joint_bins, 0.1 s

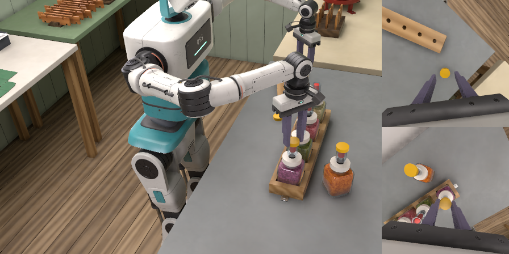R joints 105 33 -99 85 -78 90 -87, 516 -171 191, 1 0 -100, -66 -75 -1, 37. L joints 92 83 -104 94 89 -78 -120, 400 510 53, 0 0 -100, -75 66 0, 60. Torso joints 402. Base. Camera 744 -1269 1096, -37 71 -61, 91 41 -8

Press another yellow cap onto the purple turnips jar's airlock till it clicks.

127 128 128 128 127 127 128 0 128 128 128 128 128 128 128 119 128 128 128 128
